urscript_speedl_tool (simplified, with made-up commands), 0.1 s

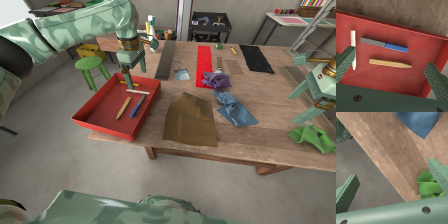R 419 285 244, 0 100 -2, 47 1 88, 110. L -128 292 414, 0 100 0, -28 0 -96, 110. Base. Head 8 52. Camera 517, 0 79 62, 100 0 0

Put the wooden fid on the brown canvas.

right: speedl(in_tool([-0.001, 0.001, 0.072, 0.00, 0.00, 0.00]), a=5)
right: rq_move(0)
left: speedl(in_tool([-0.003, 0.003, 0.073, 0.00, 0.00, 0.00]), a=5)
left: rq_move(0)
set_base([0.000, 0.000, 0.00])
set_head([0.00, 0.00])
